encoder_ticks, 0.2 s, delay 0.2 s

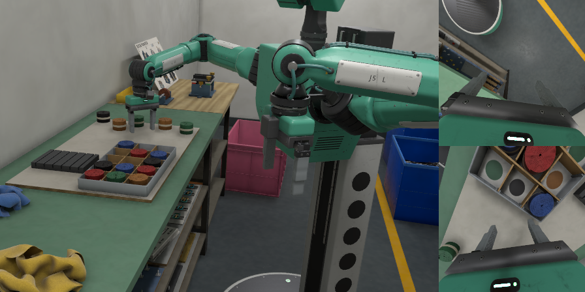R joints 103 77 -110 119 -91 82 -66, 471 -407 92, 1 0 -100, 95 30 1, 70. L joints 31 108 -15 126 113 -94 30, 356 466 269, 0 0 -100, 0 100 0, 110. Torso joints 570. Base. Camera 726 1153 594, -32 -89 -34, -95 32 5
3224,2920,800,3398,1014,2985,1298,70,2404,3280,1873,3482,3331,977,2384,110,570,0,0,2048

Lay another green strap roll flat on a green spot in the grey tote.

3221,3107,822,3478,983,3032,1194,70,2401,3279,1875,3481,3330,976,2385,110,570,0,0,2048
